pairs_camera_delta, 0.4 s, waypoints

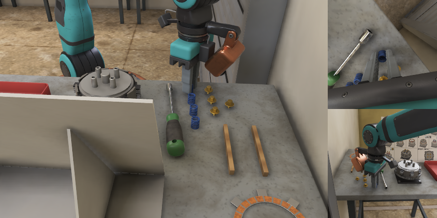R 60 -55 681, -1 79 61, 54 -51 67, 16. Camera 391, 0 -79 -61

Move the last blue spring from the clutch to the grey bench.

position x=+0 y=+0 z=+0 rotation rx=+0.3 ry=+0.0 rz=-0.1 grip=+14
